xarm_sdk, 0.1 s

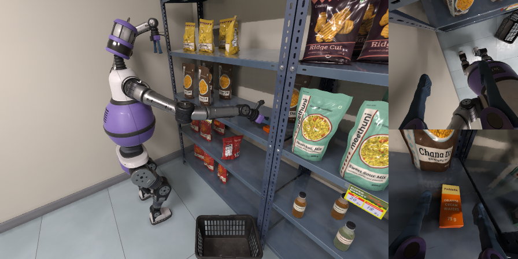R 661 -712 971, 80 -33 -50, -38 -93 0, 88. L 409 260 1346, 0 0 -100, 0 -100 0, 100. Camera -188 -1311 1482, 43 77 -48, 85 -52 -8
right.set_servo_cartesian([660.7, -712.2, 971.2, -179.7, -60.1, -22.4])
right.set_gripper_position(746)
left.set_servo_cartesian([409.5, 259.9, 1346.3, -180.0, 0.0, 0.0])
left.set_gripper_position(850)

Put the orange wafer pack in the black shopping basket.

right.set_servo_cartesian([669.4, -717.0, 950.2, -179.8, -60.2, -22.4])
left.set_servo_cartesian([409.5, 260.0, 1346.2, -180.0, 0.0, 0.0])
